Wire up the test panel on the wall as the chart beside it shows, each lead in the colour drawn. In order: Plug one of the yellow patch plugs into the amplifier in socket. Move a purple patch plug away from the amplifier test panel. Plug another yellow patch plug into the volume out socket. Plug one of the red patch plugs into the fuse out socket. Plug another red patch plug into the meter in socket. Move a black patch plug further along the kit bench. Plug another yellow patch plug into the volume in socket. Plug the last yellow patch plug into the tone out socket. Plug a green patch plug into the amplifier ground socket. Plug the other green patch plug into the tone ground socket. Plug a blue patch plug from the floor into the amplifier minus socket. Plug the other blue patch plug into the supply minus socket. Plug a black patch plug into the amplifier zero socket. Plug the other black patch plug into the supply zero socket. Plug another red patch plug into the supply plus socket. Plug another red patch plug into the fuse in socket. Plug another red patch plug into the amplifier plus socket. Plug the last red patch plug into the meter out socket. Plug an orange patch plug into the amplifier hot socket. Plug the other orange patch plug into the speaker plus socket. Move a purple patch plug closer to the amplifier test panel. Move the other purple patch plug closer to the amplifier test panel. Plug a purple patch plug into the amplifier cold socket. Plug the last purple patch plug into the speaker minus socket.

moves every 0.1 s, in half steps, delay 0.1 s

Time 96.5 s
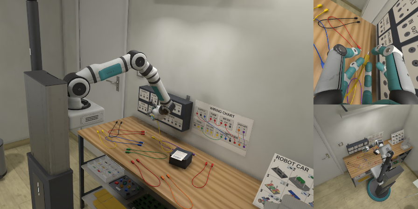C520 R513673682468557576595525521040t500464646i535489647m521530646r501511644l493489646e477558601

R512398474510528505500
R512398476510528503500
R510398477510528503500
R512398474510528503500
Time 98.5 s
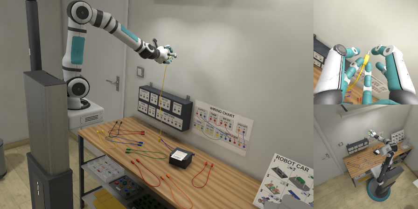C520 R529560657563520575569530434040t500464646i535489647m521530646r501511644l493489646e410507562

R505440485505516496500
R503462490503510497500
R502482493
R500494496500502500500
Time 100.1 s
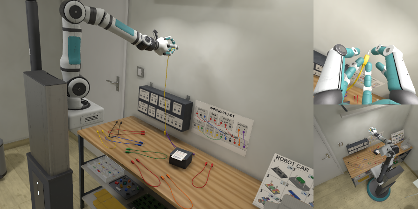C520 R531551655570517569563530429040t500464646i535489647m521530646r501511644l493489646e406506560

hold
R489518504501498504500
R478540515500496506500
R465562526498494511500
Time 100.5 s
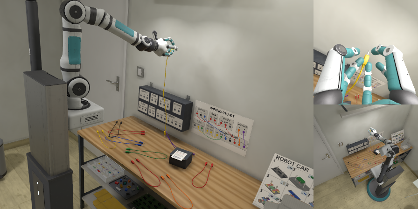C520 R528556657569519570563532430040t500464646i535489647m521530646r501511644l493489646e406506560

R454578532499492515500
R445592536497492516500
R444598538496492517500
R444600538496492517500
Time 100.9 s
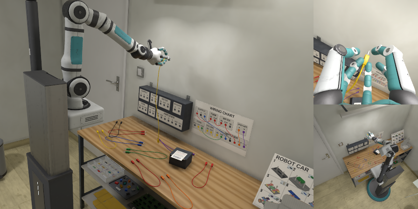C520 R516575665562528573563538432040t500464646i535489647m521530646r501511644l493489646e410507563

R444602538496492517500
R447602535493494515500
R451604534491496516500
R457608529490498514500
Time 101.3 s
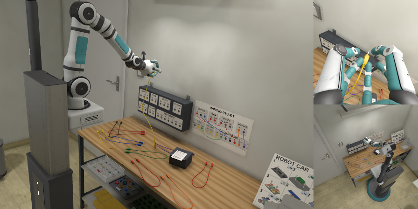C520 R504599674555539574561542433040t500464646i535489647m521530646r501511644l493489646e417508571

R464612524488498513500
R471614520488500513500
R478616515487504511500
R485618510485506510500
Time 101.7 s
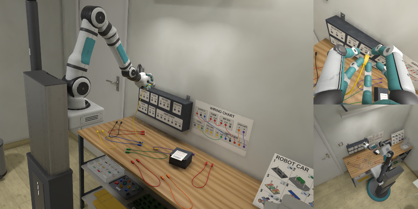C520 R498626679551551569556541428040t500464646i535489647m521530646r501511644l493489646e427513586

R489618506484506508500
R493620505483506506500
R495620508484508504500
R494618513484508504500
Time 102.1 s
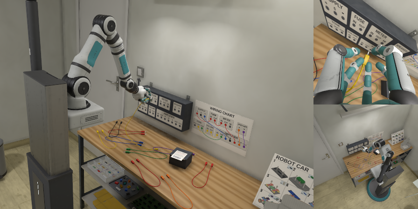C520 R496653681552562559550534420040t500464646i535489647m521530646r501511644l493489646e437524605

R496616517485506501500
R498608524487504499500
R504598533489504498500
R512576538493504498500
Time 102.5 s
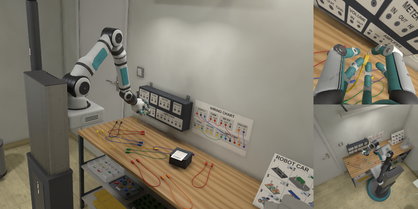C520 R496678687554567550547525415040t500464646i535489647m521530646r501511644l493489646e443542622

R524552542496502500500
R538530543497500499500
R544516543
R543508541
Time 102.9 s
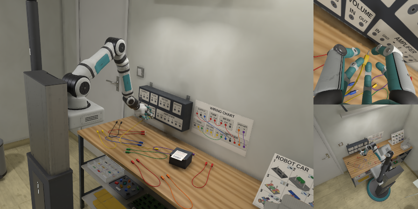C520 R504687697555568548546522414040t500464646i535489647m521530646r501511644l493489646e446553628

R539504535
R529502525
R518500514
R508498505
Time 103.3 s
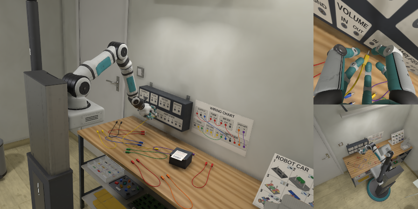C520 R510689704555568548546522414040t500464646i535489647m521530646r501511644l493489646e449558629

hold
R501498497
hold
Ri490503500
hold
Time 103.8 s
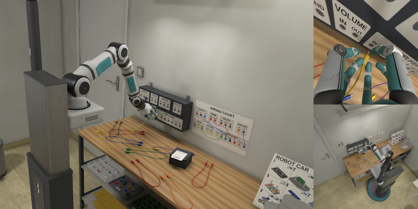C520 R511689704555568548546523414040t500464646i533489647m521530646r501511644l493489646e449558629

hold
hold
hold
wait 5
R505496502499500503500
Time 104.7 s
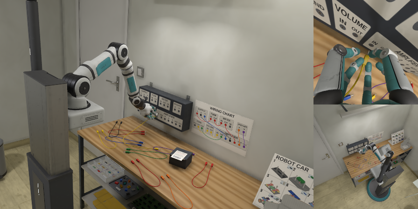C520 R511689704555568548546523414040t500464646i525492647m521530646r501511644l493489646e449558629

R509494507497502503500
R512494508497502503500
R510494509499502503500
R508496505
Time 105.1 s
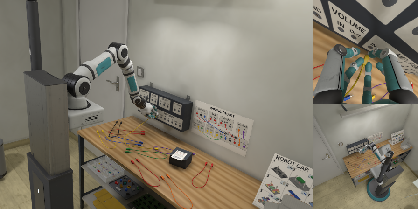C520 R513688706554570546545522413040t500464646i525492647m521530646r501511644l493489646e449559629

R505498502
R504502500
R504502500
R504500500
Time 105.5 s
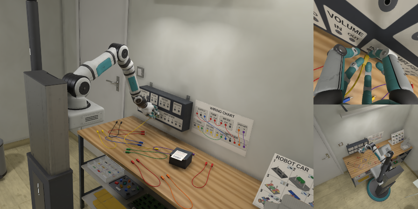C520 R514689707554570546544522413040t500464646i525492647m521530646r501511644l493489646e450560630

R504500500
R504498500
hold
R502496499
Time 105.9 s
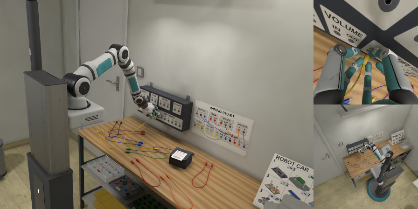C520 R515689708554570546544522413040t500464646i525492647m521530646r501511644l493489646e450561630

hold
hold
R500498496508500493500
R500500496514500486500
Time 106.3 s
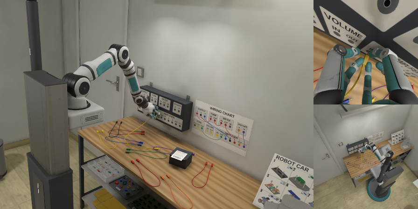C520 R515689708555570546545522413040t500464646i525492647m521530646r501511644l493489646e450561630

R499500496517500483500
R499498496517500483500
R500498500511500489500
R505498502
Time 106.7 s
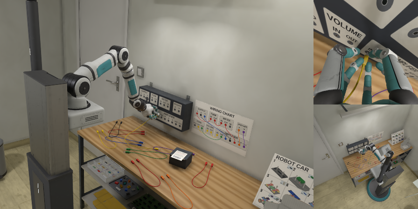C520 R515689708562557554548527416040t500464646i525492647m521530646r501511644l493490646e450564632

R508496503
R510496505
R508496503
hold
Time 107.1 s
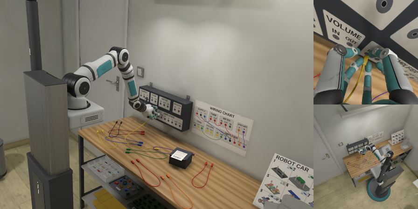C520 R516689709562556554548527416040t500464646i525492647m521530646r501511644l492490646e450565632

hold
hold
Rt500514500i496501500m493490500r494509500l490497500
hold
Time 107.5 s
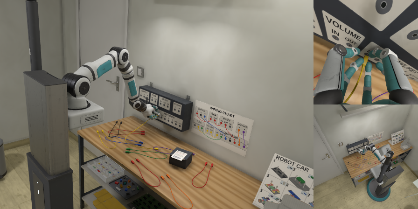C520 R516688710563556554548527417038t500466646i524492647m520528647r500512644l491490646e450565632

Rm493490500r494509500l490496500
Rm496494500r493508499l489497499
Rr492504501l493502500
Rr493500502l497505501
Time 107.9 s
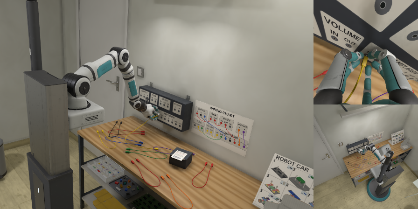C520 R517688710563556554548527416030t500477646i521493647m514519647r492521643l479487645e451565632

Rr496497503l500505502
Rr498497502l501504501
hold
hold
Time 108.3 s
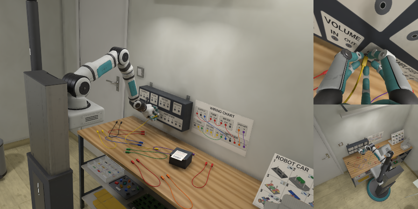C520 R516688710563556554548527416029t500478646i521493647m513518647r487519646l478492647e451565632

R498500494506498493500
R495502491512496487500
R494506489516496481500r500499500
R495506493521496475500
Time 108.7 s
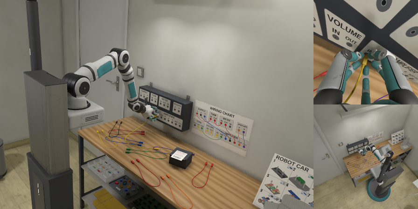C520 R516689709566546559552529420029t500478646i521493647m513518647r487519646l478493646e451569633

R496508495522494473500
R496508495524494472500
R497506493519494478500
R497504493515496484500
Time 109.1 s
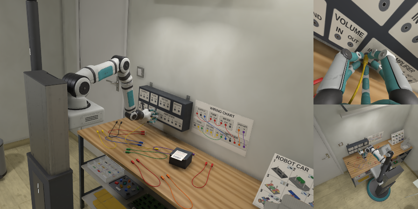C520 R515691708570523568561531427029t500478646i521493647m513518647r487518646l478493646e453581635

R499498496509498490500
R499500496
hold
hold
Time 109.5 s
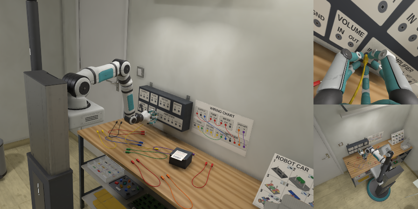C520 R515691708570517569563531429029t500478646i521493647m513518647r487518646l478493646e453584635

Rt500501500i498501500m499498500r501499500l501501500
Rt500504500i495502500m497496500r503496500l504502500
Rm497496500
Rt500504500i495502500m496495500r503496500l505501500
Rt500504500i495502500m496495500r503496500l505501500
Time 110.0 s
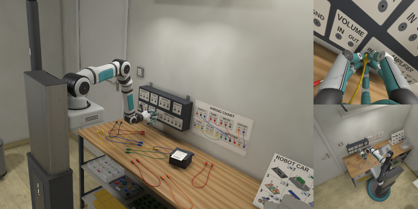C520 R515691708570517569563531429020t500481646i517495647m510514647r490514646l482494647e453584635

Rt500504500i495502500m496495499r503496500l505501500
Rt500504500i495502500m496495499r503496500l505502500
Rt500504501i494502500m496495500r503496500l505502500
Rt500501500i497501499m499499499r501499499l502501499
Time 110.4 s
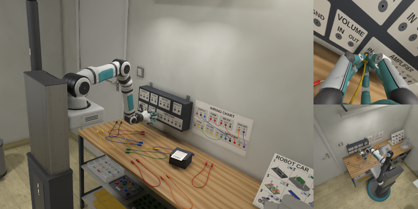C520 R515691708570517569563531429012t500485647i513496648m507510648r492511648l485495648e453584635

Rt500511493i482506488m490486489r510485489l518505489
Rt500522484i469510473m482474474r519474474l532510474
Rt500528477i461512461m477468462r524468463l539512462
Rt500527479i462512463m478469464r524470465l538512464
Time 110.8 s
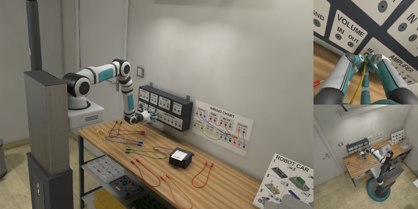C520 R515690708570517569563531429007t500488645i511497646m505509645r492508645l488497646e453584635

Rt500526480m479469465r524471466l536511466
Rr525472467
Ri462510464m480468466
hold
R499500496
R506500504
R512498510r526472466l536510467
